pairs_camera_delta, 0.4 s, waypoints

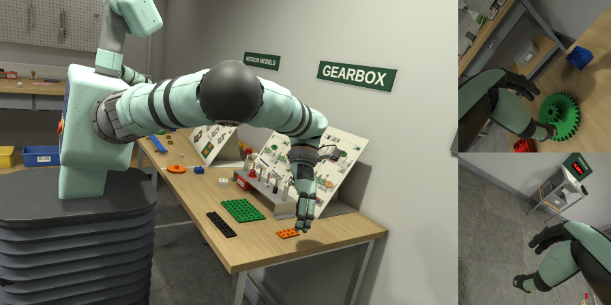R 148 139 640, -13 94 31, -13 29 -95, 46, tips 13 10 104, 20 69 105, 5 68 105. L -385 -156 1688, -13 94 30, 45 33 -83, 49, tips 13 -8 105, 20 -70 105, 5 -70 105. Base. Camera 466, 13 -94 -30

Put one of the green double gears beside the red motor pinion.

R: position x=+1 y=+0 z=+0 grip=+1 thumb thumb_x=+0 thumb_y=-1 thumb_z=+0 index index_x=+0 index_y=+0 index_z=+0 middle middle_x=+0 middle_y=+0 middle_z=+0 | L: position x=-2 y=+21 z=+10 rotation rx=+0.1 ry=-0.1 rz=+0.0 grip=-12 thumb thumb_x=+0 thumb_y=-6 thumb_z=+0 index index_x=+0 index_y=+7 index_z=+0 middle middle_x=+0 middle_y=+7 middle_z=+0 | base forward=-1 left=+1 turn_left=+0.0
